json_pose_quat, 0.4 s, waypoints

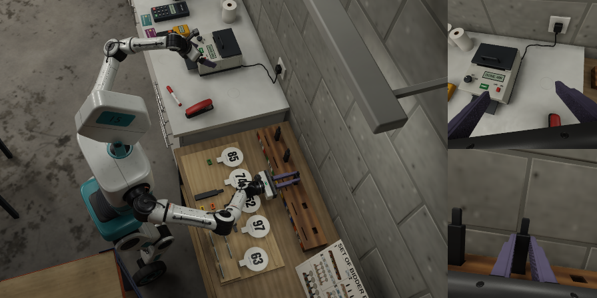R 740 -355 108, 97 -23 0, -23 -97 0, 25. L 618 292 361, 61 9 -79, 14 -99 0, 128. Base. Camera -86 -936 2058, 27 39 -88, 86 -51 4
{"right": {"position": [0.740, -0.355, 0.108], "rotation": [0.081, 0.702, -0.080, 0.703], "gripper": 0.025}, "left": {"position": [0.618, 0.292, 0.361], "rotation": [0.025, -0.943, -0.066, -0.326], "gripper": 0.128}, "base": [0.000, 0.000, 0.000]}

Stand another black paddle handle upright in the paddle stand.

{"right": {"position": [0.738, -0.355, 0.108], "rotation": [0.084, 0.704, -0.084, 0.701], "gripper": 0.042}, "left": {"rotation": [0.022, -0.942, -0.067, -0.327]}, "base": [0.000, 0.000, -0.001]}
